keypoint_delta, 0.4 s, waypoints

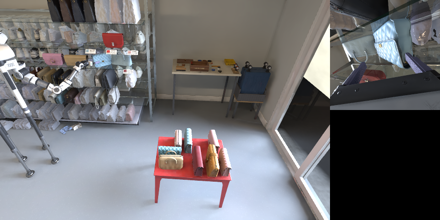R -841 847 2142, 47 14 87, -88 0 48, 110. Base. Camera 1969, 0 59 81, 100 -1 0

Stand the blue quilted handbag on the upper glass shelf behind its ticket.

R442498528530500438567504491 B500500500
